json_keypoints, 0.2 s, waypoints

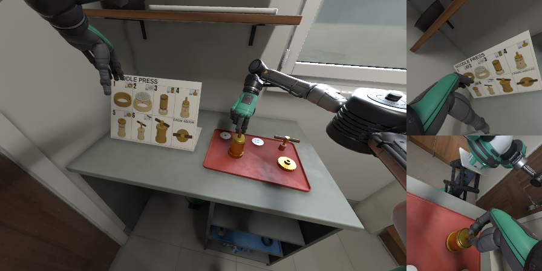R 546 -268 136, 1 2 -100, -75 67 0, 2, tips 14 38 124, 24 51 125, 6 59 125, -10 43 56, -22 41 51. L 589 138 318, 0 0 -100, -100 0 0, 96, tips 15 12 123, 21 -106 124, 4 -106 125, -13 -107 122, -28 -104 102. Base. Camera 162 -19 449, 75 -18 -63, -21 -98 4
{"right": {"points": [545.4, -270.3, 256.2, 554.7, -275.7, 136.2, 538.2, -261.0, 136.3], "thumb": [14.3, 37.8, 123.8], "index": [23.5, 51.2, 125.1], "middle": [5.9, 58.6, 125.0], "ring": [-10.0, 43.1, 55.8], "little": [-21.8, 41.3, 50.7]}, "left": {"points": [589.0, 138.2, 438.1, 531.0, 138.2, 318.1, 647.0, 138.2, 318.1], "thumb": [15.1, 12.0, 123.1], "index": [21.1, -105.7, 124.2], "middle": [4.0, -106.2, 125.3], "ring": [-12.5, -106.9, 121.5], "little": [-28.1, -104.4, 102.2]}, "base": [0.0, 0.0, 0.000]}

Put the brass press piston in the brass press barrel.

{"right": {"points": [545.8, -270.0, 238.0, 554.3, -274.6, 118.0, 539.3, -261.3, 118.1], "thumb": [16.6, 57.1, 115.9], "index": [21.1, 42.5, 121.3], "middle": [5.4, 45.6, 118.2], "ring": [-10.2, 43.3, 55.7], "little": [-21.4, 41.3, 50.7]}, "left": {"points": [588.9, 138.2, 438.1, 530.9, 138.2, 318.1, 646.9, 138.2, 318.1]}, "base": [-0.1, 0.1, 0.001]}
